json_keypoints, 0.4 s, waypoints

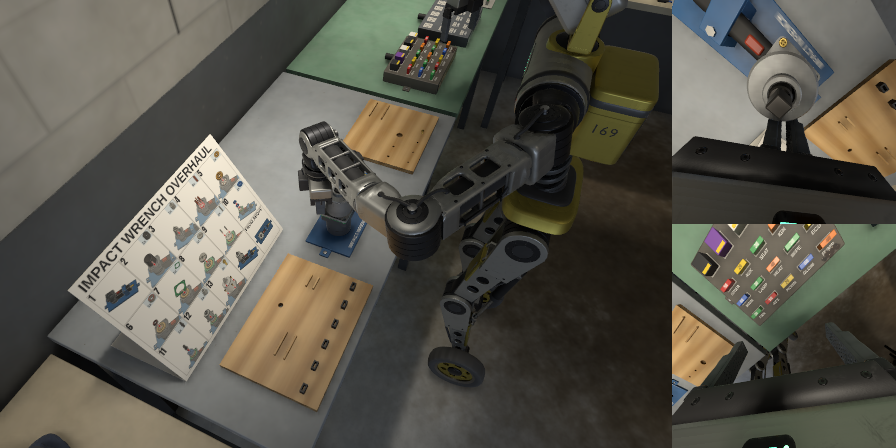R 329 -431 189, 0 0 -100, -50 -87 0, 110. L 445 320 108, 2 -2 -100, -50 87 -3, 8. Base. Camera 131 927 911, 25 -56 -79, -91 -41 0
{"right": {"points": [329.0, -431.0, 309.2, 361.9, -374.5, 189.4, 296.9, -487.0, 189.0]}, "left": {"points": [443.0, 322.9, 227.5, 437.9, 332.6, 107.2, 451.8, 308.4, 107.9]}, "base": [0.0, 0.0, 0.000]}

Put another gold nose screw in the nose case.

{"right": {"points": [328.9, -431.1, 309.3, 361.3, -374.4, 189.5, 297.4, -487.5, 189.1]}, "left": {"points": [442.9, 322.3, 218.1, 439.8, 328.7, 97.9, 449.8, 311.3, 98.4]}, "base": [-0.2, 0.0, 0.000]}
